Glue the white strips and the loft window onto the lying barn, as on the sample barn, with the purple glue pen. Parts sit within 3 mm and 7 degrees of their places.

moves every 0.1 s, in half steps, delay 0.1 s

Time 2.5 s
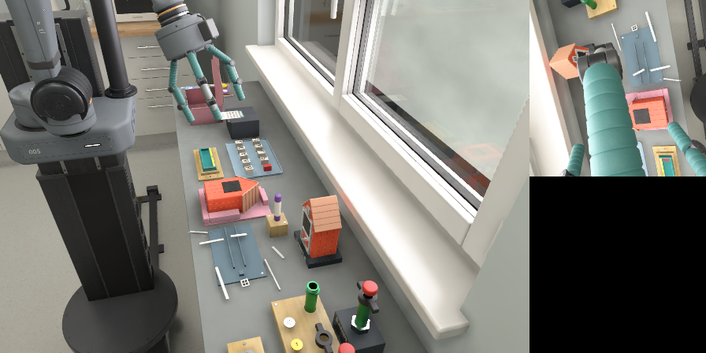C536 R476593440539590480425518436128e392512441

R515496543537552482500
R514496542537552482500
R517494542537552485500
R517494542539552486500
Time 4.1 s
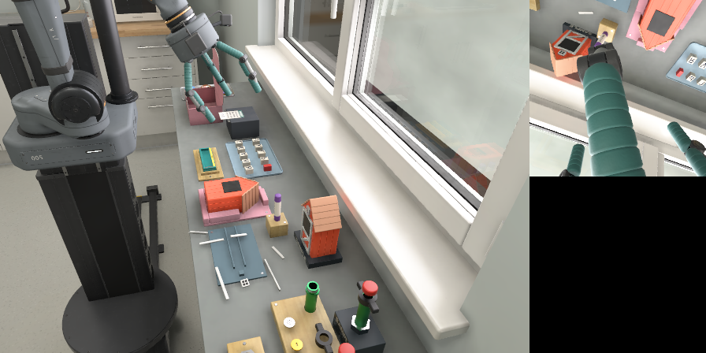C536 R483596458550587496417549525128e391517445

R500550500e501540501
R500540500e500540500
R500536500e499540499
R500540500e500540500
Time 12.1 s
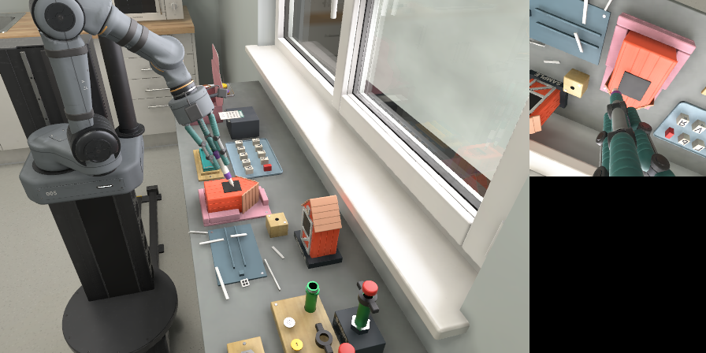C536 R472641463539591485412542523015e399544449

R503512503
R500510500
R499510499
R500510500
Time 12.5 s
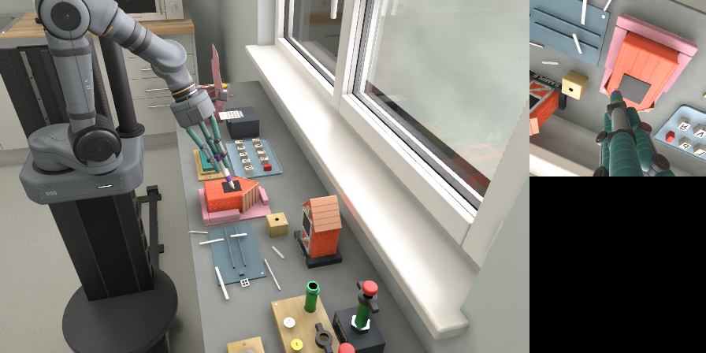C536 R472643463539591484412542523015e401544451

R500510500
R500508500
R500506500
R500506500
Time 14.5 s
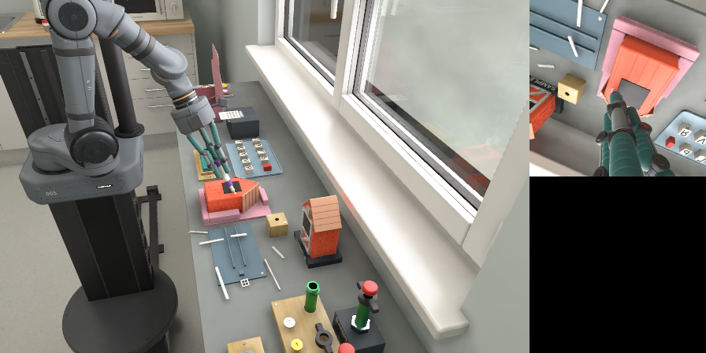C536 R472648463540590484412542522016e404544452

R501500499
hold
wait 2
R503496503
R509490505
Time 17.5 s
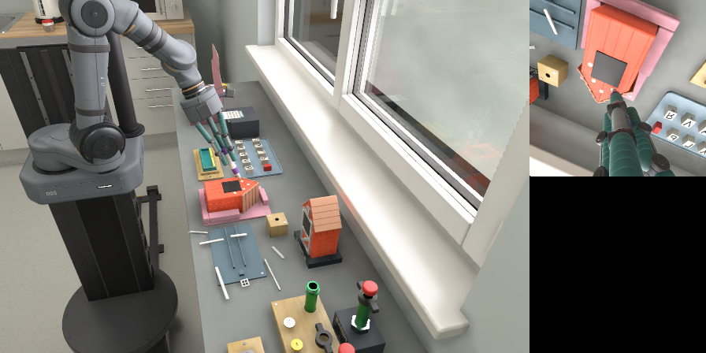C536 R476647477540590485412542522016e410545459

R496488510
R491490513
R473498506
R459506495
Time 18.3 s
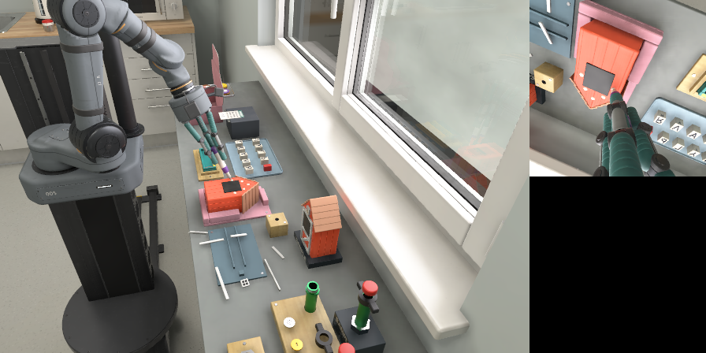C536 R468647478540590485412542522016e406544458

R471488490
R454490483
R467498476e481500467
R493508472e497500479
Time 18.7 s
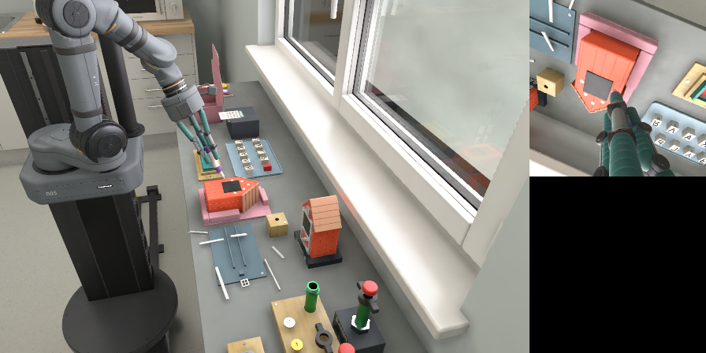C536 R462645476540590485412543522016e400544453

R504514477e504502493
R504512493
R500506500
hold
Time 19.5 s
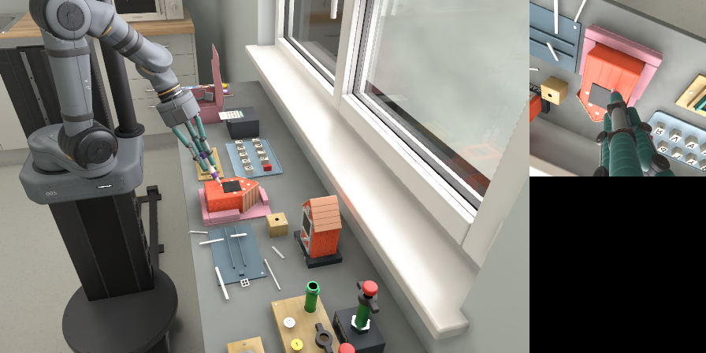C536 R461647472540591485412542522016e400544450

R479492511
R475498513
R477506511
R485512508
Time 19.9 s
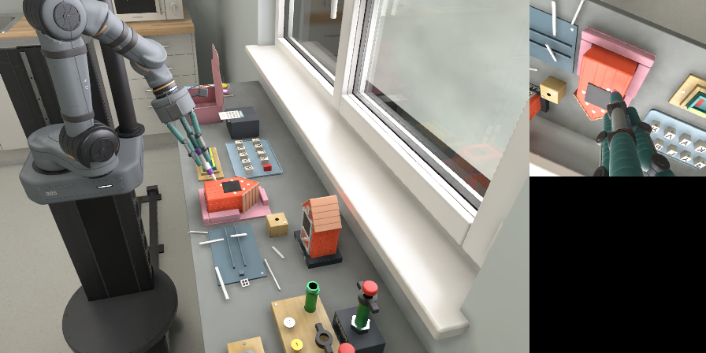C536 R458645474540590485412543522016e399544448

R493512502
R497502497
R499492492
R500492479
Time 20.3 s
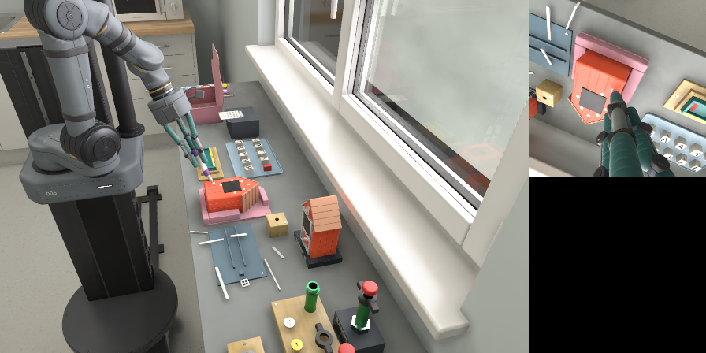C536 R455647475540591485412542522016e399544449

R501498469
R500506476e484504491
R499510489e493506502
R499502499e499502501
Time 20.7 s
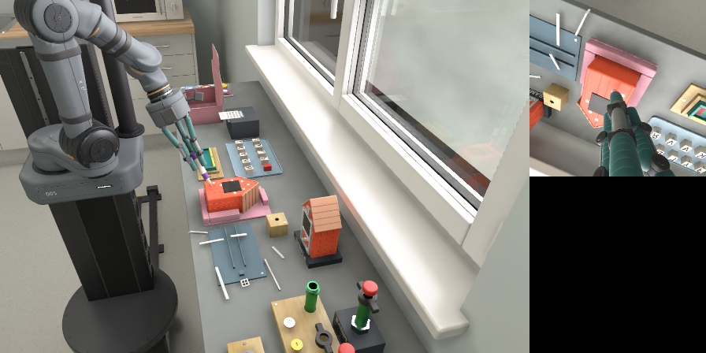C536 R455647469539591486412542522016e396544445

R493492499e497500497
R487494499e491500495
R482498503e490502494
R484506500e494500500
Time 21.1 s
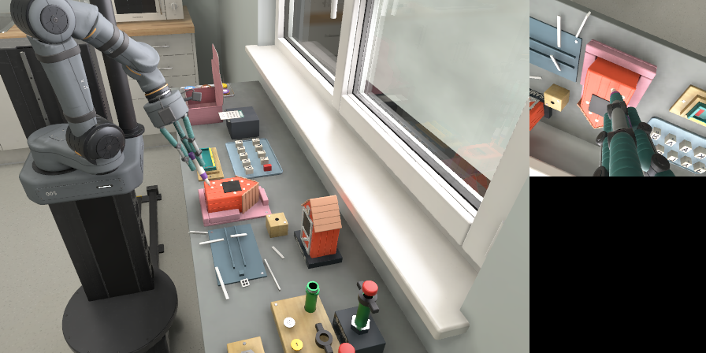C536 R454646469540591485412542522016e394544444

R492510501e498498509
R497502500e493498507
R500492497e484500500
R502490489e481500494
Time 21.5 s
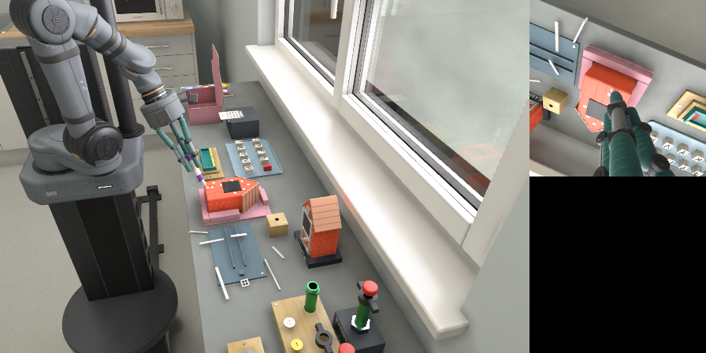C536 R452647469540591485412542522016e395544444

R504490480e483500493
R506498476e484498497
R506506478e489500501
R505510486e493500507
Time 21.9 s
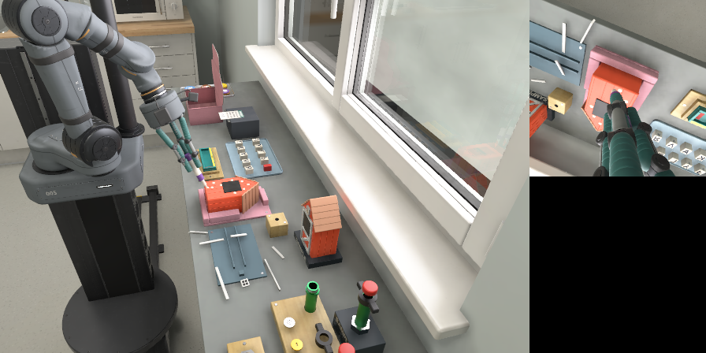C536 R453645466539591485412542522016e392544441

R501510493e496500510
R501502499e493500507
R504492498e490500505
R512490492e492502503
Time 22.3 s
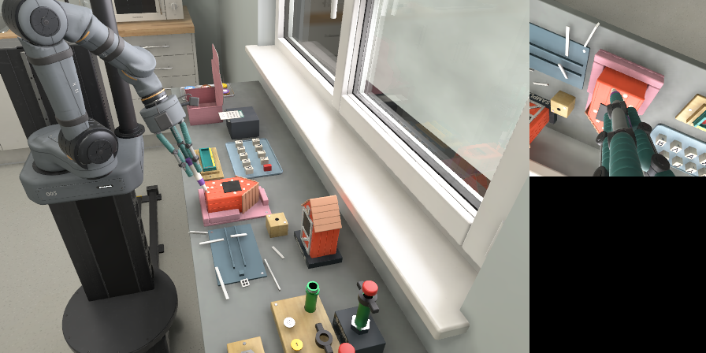C536 R453647464540591485412542522016e392545441

R519492488
R523498489
R523504489
R515510492e521496503
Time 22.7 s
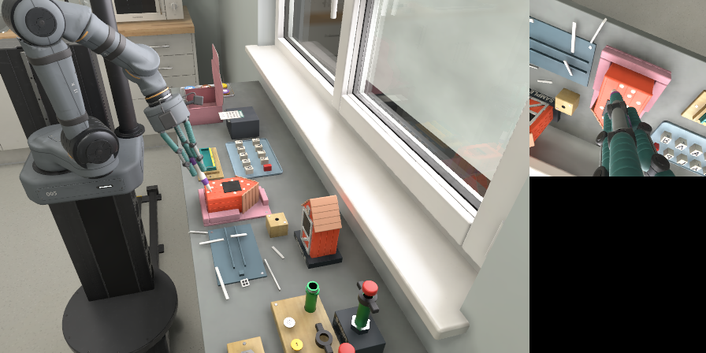C536 R457645462539591485412542522016e392545442

R505510497
R497504500
R502492507
R502490515e493506502
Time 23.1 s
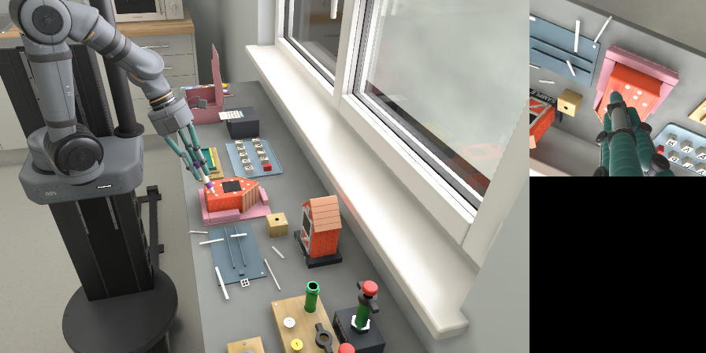C536 R459647460540591485412542522016e394544442

R500492518e503502505
R501498523e509504514
R500506521e518498516
R501512517
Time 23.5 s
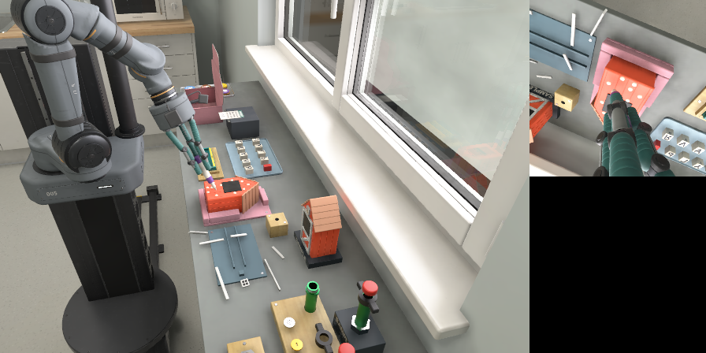C536 R459645464539591485412542522016e395544444

R498512506
R501500501
R506492500
R514494499
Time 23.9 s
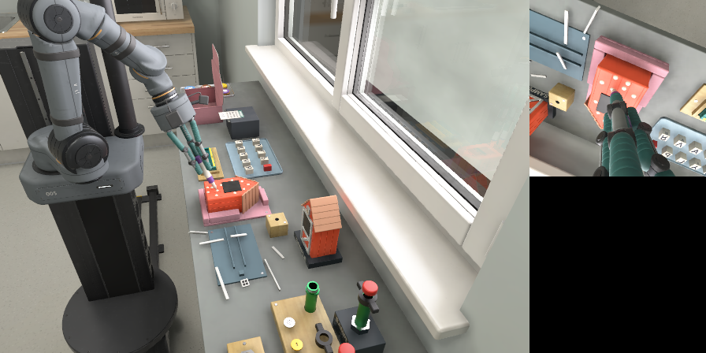C536 R459647466540590485412542522016e397544445

R520498499
R517506499
R508508499
R501496499
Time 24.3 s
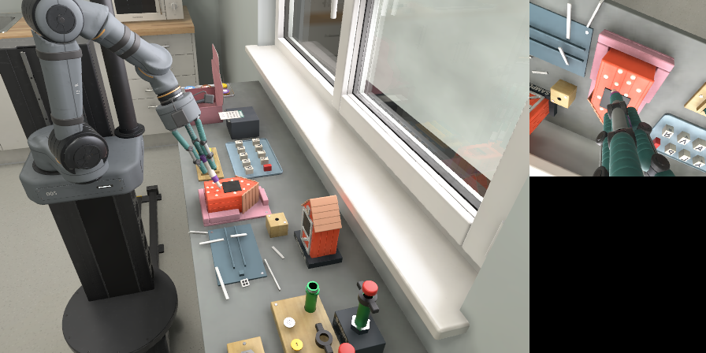C536 R463647466539591485412542522016e399544446

R501484499
R516478488
R531476474e498508487
R540478466e503508487
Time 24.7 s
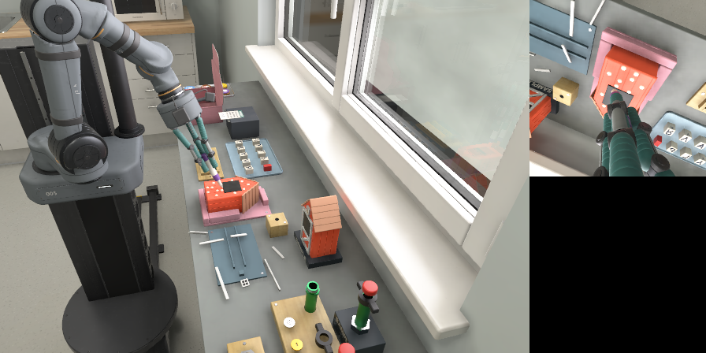C536 R464644465540591485412542522016e398544445

R543482463e509506490
R538486472e508504494
R524492482
R512494489
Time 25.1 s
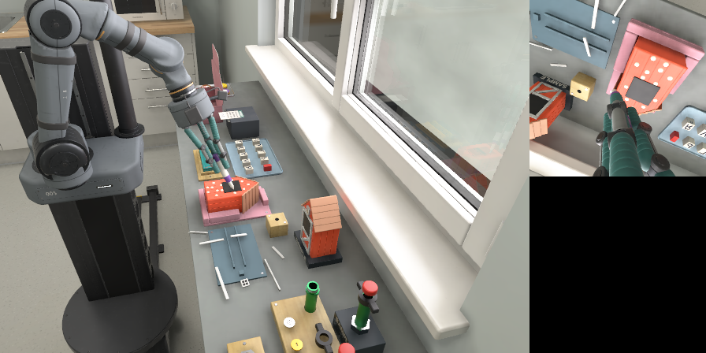C536 R473640458539591485412542522016e399546443

hold
R500500500
hold
hold
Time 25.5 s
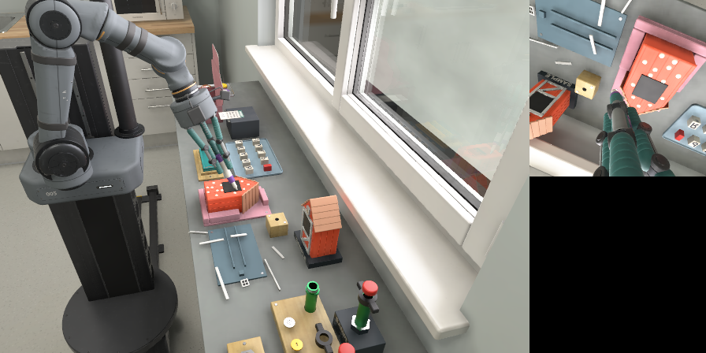C536 R475639456540590485412542522016e400546443

hold
R517502493502500507500
R536504484505500512500
R559506475508500521500
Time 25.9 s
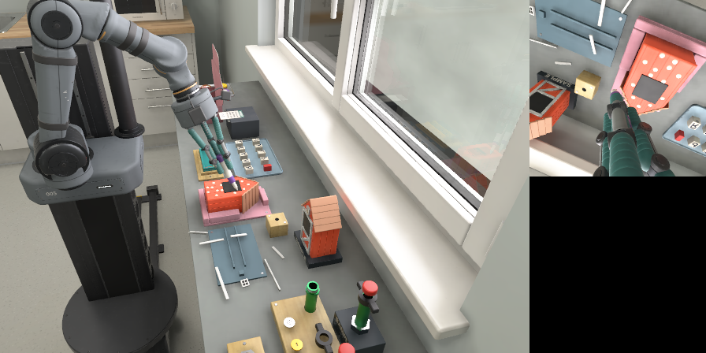C536 R476640456538591485411540522016e401546443

R575506467510500525500
R586508464510500528500
R590508462510500528500
R590510462510500528500
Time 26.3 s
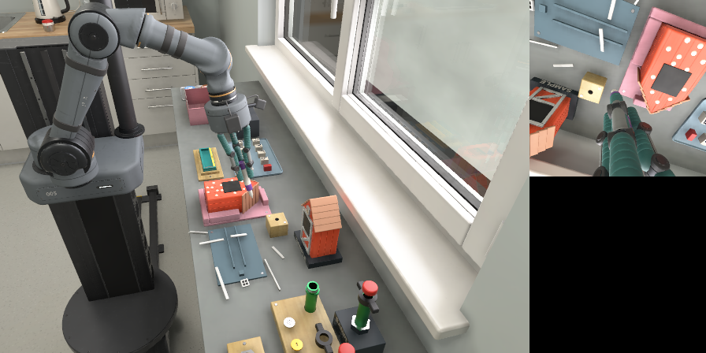C536 R491641449519598492405520525016e422552445

R580514464509500526500
R559528472505500518500
R536542484502500510500
R516540491
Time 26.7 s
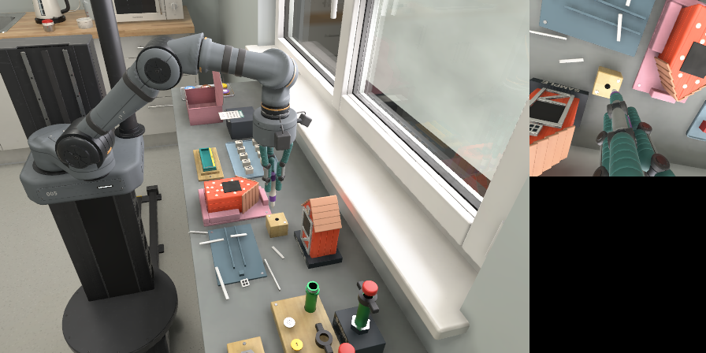C536 R508645442498600500404498526016e450568444

R504534496
R501518499
hold
R500500500
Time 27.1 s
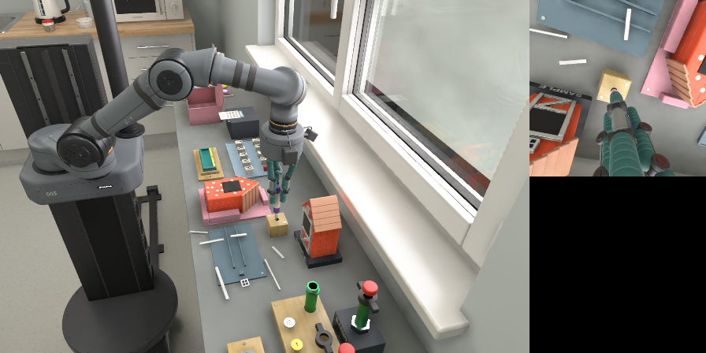C536 R510653441497600500404497526016e454573444

hold
hold
R500504500
R500508500501500501500
R500512500
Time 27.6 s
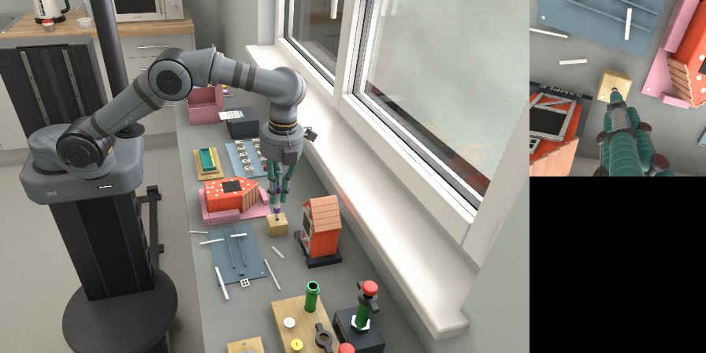C536 R510653441497600500404497526016e454573444

R500512500
R500510500
R500510500
R499512499
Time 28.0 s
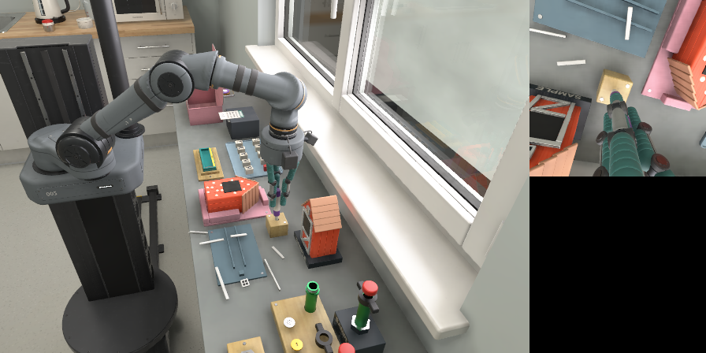C536 R510655441497600501404497526016e454574443

R499496499
hold
hold
hold
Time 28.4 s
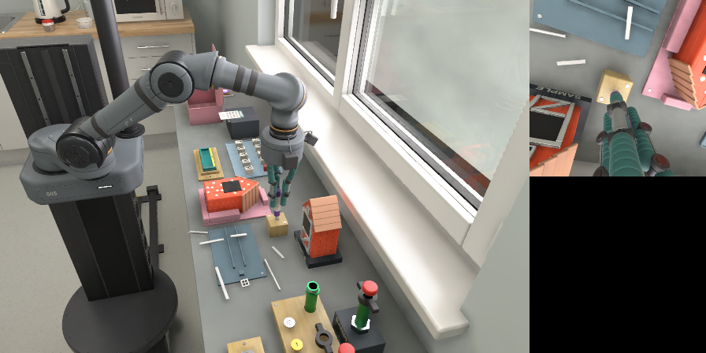C536 R510655441497600501404496526016e454574443

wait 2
R500502500
hold
R501504501
R501508501
R501512501
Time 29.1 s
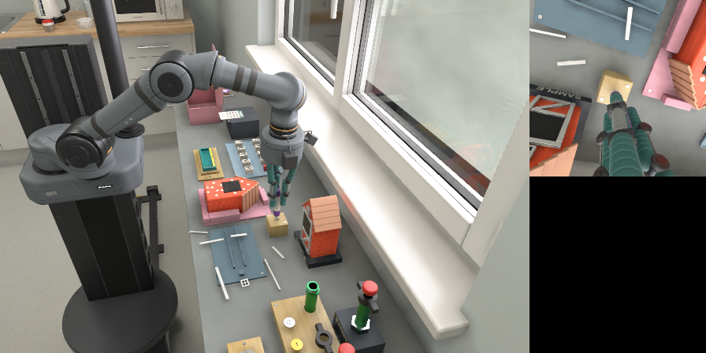C536 R510655441497600501404497526016e455574443

R499498499
hold
hold
hold
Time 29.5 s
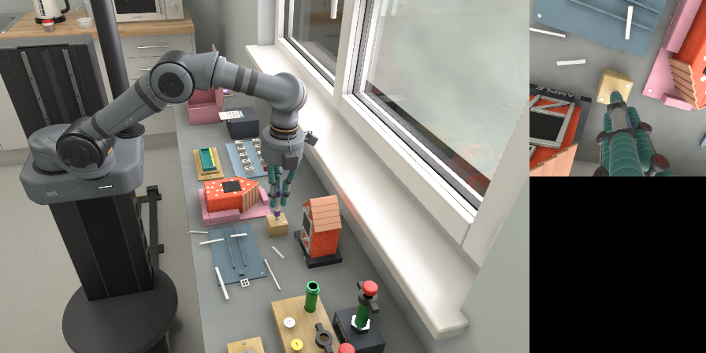C536 R510655441497600501404497526016e454574443

R500500500
hold
R501500501
R503498503
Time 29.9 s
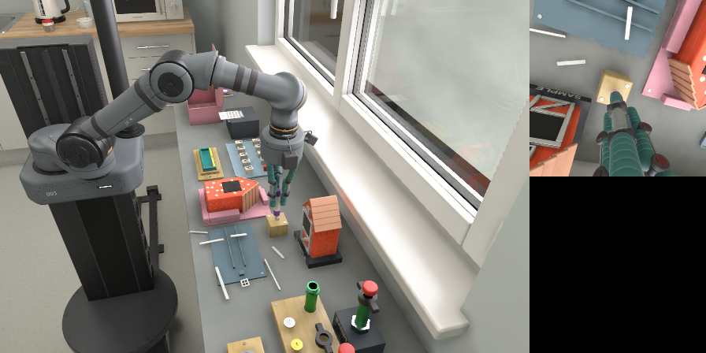C536 R510655441497600501404497526016e454574443

hold
R501502501
R500506500
R500508500
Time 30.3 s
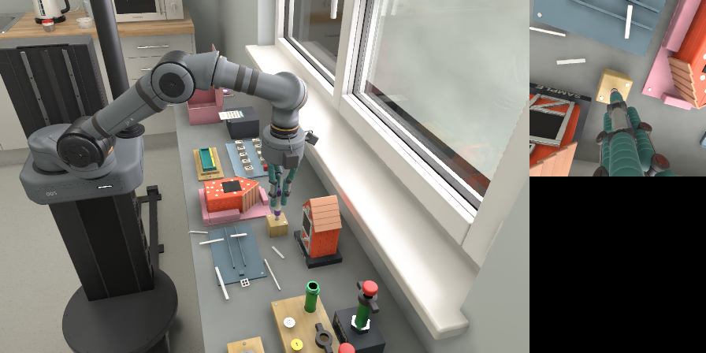C536 R510655441497600501404497526016e455574444

R500510500
R500510500
R500510500
R500510500
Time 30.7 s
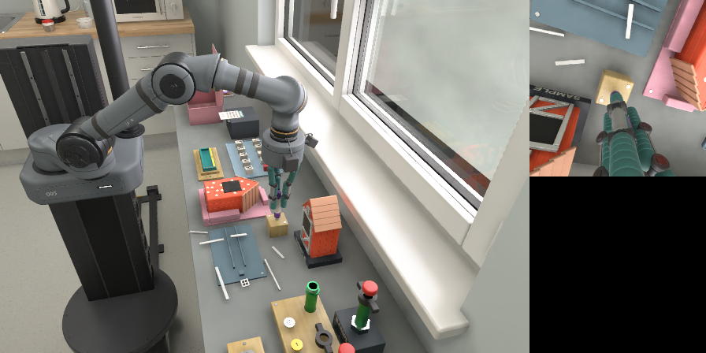C536 R510658441497600501404496526016e455575444

R500510500
R500508500
R500508500
R500506500
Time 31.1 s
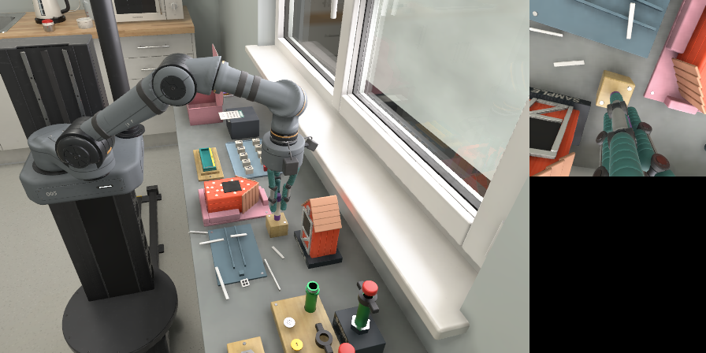C536 R510660441497600501404496526016e455575443

hold
hold
R500504500500498500514
hold
hold
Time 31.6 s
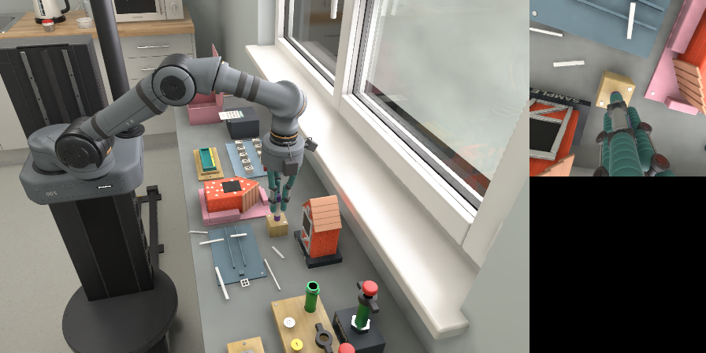C536 R510660441497600501403497526016e455575443

hold
hold
hold
hold
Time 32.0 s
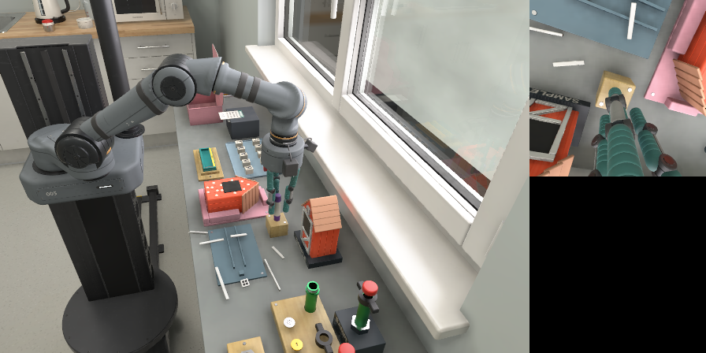C536 R510660441497600501403497526030e455576443

hold
R500492500
R500480500
R500462500
R499444501
